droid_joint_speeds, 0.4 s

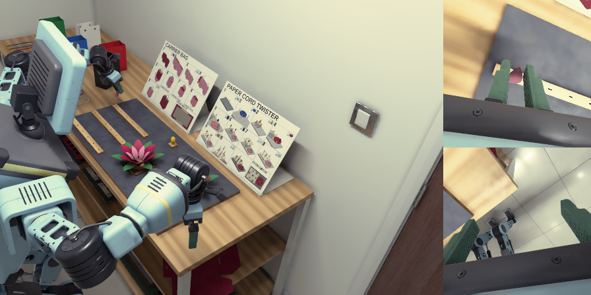R joints 30 116 19 103 118 -97 40, 420 -471 208, 0 0 -100, -35 -94 0, 110. L joints 151 66 -109 91 -94 75 -141, 611 463 121, 41 9 -91, 23 -97 1, 19. Torso joints 281. Base. Camera 14 -1089 1062, 50 62 -61, 82 -57 9

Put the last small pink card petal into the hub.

[0.00, 0.00, 0.00, 0.00, 0.00, 0.00, 0.00, 0.00, 0.00, -0.45, 0.11, 0.14, -0.19, 0.75, 2.02, 0.83, 0.000, 0.000, 0.000, 0.000]
